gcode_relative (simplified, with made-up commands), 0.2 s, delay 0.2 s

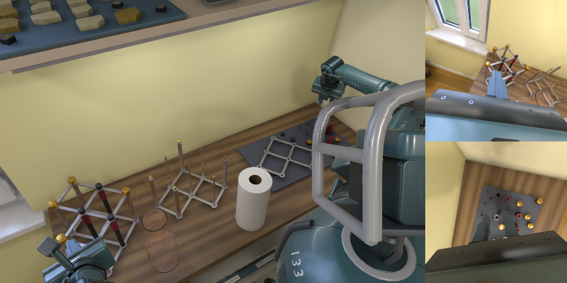R 251 -763 185, -2 -34 -94, -100 6 0, 29. L 537 205 317, 82 -30 -49, -34 -94 1, 0. Base. Camera 123 308 906, 38 -62 -69, -85 -52 -1

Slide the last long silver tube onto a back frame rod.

T1 G91 G1 X0.6 Y0.3 Z-18.6
